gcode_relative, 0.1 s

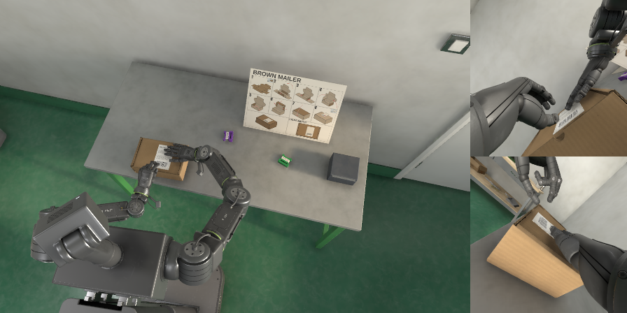R 552 -2 823, 6 29 -96, 19 94 29, 25, tips 46 87 62, 22 120 82, 4 130 85, -15 122 82, -34 103 72. L 475 86 897, 79 -6 -61, -60 6 -80, 16, tips 13 -25 104, 20 -53 106, 5 -53 105, -8 -34 55, -18 -32 50. Base. Camera -25 -365 2237, 40 8 -91, 14 -99 -3

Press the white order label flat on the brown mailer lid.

T1 G91 G1 X0.0 Y0.0 Z0.0 A0.0 B0.0 C0.0 S23.0
T2 G91 G1 X5.8 Y17.7 Z0.4 A0.4 B2.4 C-1.2 S16.2
